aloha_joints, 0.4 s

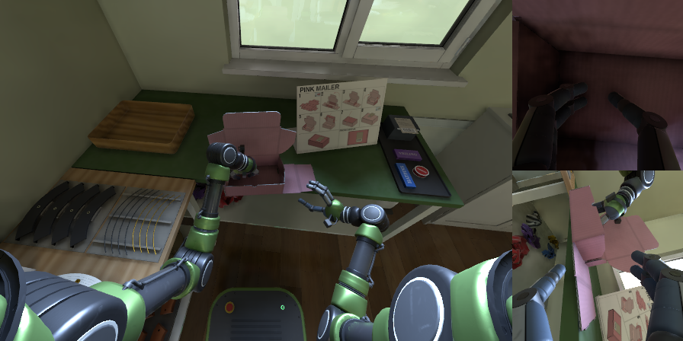R joints 30 -7 111 56 -98 -71, 492 -196 44, 58 81 8, 5 -14 99, 95, tips 0 -57 146, 12 56 147, -12 55 147. L joints -15 17 108 30 -95 111, 591 52 31, 33 7 -94, 5 -100 -6, 29, tips 0 24 146, 12 -23 147, -12 -22 146. Torso joints 448. Base. Head 0 52. Camera 108 -1 687, 61 0 -79, 0 -100 0
[-0.256, 0.292, 1.886, 0.522, -1.653, 1.929, 0.23, 0.000, 0.024, 0.146, 0.012, -0.023, 0.147, -0.012, -0.022, 0.146, 0.528, -0.129, 1.936, 0.975, -1.712, -1.233, 0.75, 0.000, -0.057, 0.146, 0.012, 0.056, 0.147, -0.012, 0.055, 0.147, 0.448, 0.000, 0.000, 0.000, 0.001, 0.909]

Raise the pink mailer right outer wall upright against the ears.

[-0.256, 0.272, 1.861, 0.521, -1.610, 1.904, 0.24, 0.000, 0.024, 0.146, 0.012, -0.023, 0.147, -0.012, -0.022, 0.146, 0.527, -0.126, 1.931, 0.974, -1.711, -1.233, 0.76, 0.000, -0.057, 0.146, 0.012, 0.056, 0.147, -0.012, 0.055, 0.147, 0.448, 0.000, 0.000, 0.000, 0.001, 0.909]
